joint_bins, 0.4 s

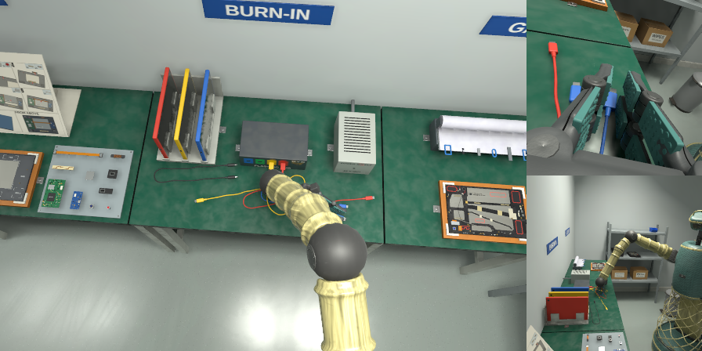R joints 116 15 3 83 122 94 157, 683 -515 30, -65 -68 -35, -72 69 0, 15. Torso joints 552. Base. Camera 468 -171 1306, 31 -13 -94, -39 -92 0

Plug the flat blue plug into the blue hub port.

131 128 128 129 128 129 127 0 128 128 128 128
